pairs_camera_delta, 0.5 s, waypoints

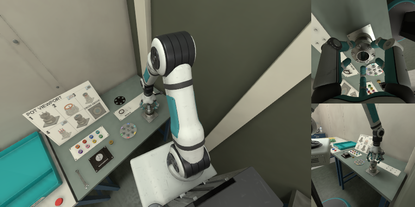R -49 22 922, 0 60 80, -56 67 -50, 72, tips 0 -44 147, 42 -14 147, 26 36 147, -26 35 147, -42 -13 146. Camera 885, 0 -60 -80

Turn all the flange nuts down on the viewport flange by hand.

position x=+0 y=+5 z=+6 rotation rx=+0.0 ry=-25.9 rz=-34.6 grip=+1 thumb thumb_x=+0 thumb_y=+0 thumb_z=+0 index index_x=+0 index_y=+0 index_z=+0 middle middle_x=+0 middle_y=-1 middle_z=+0 ring ring_x=+0 ring_y=+0 ring_z=+0 little little_x=+0 little_y=+0 little_z=+0
